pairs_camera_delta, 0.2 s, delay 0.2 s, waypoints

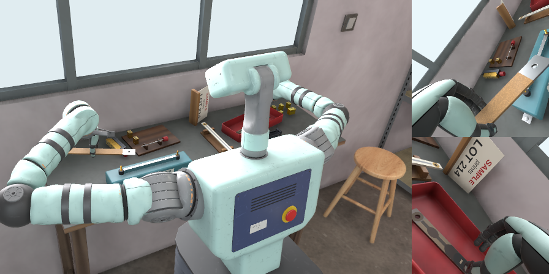R 209 -91 1756, -9 82 56, -72 -45 54, 26, tips 12 20 104, 17 59 105, 4 59 105. L -342 41 1238, -10 82 56, 12 57 -82, 24, tips 13 -21 104, 18 -57 106, 3 -57 105. Base. Camera 1787, 9 -83 -56

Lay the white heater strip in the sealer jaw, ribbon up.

R: position x=-7 y=-25 z=-32 rotation rx=-0.5 ry=+0.4 rz=+0.0 grip=+3 thumb thumb_x=+0 thumb_y=-1 thumb_z=+0 index index_x=+0 index_y=+2 index_z=+0 middle middle_x=+0 middle_y=+2 middle_z=+1 | L: position x=+0 y=+0 z=-1 rotation rx=+0.0 ry=+0.0 rz=+0.0 grip=-15 thumb thumb_x=+1 thumb_y=-11 thumb_z=-3 index index_x=+0 index_y=+7 index_z=-1 middle middle_x=+0 middle_y=+4 middle_z=-1 | base forward=+0 left=+0 turn_left=+0.0
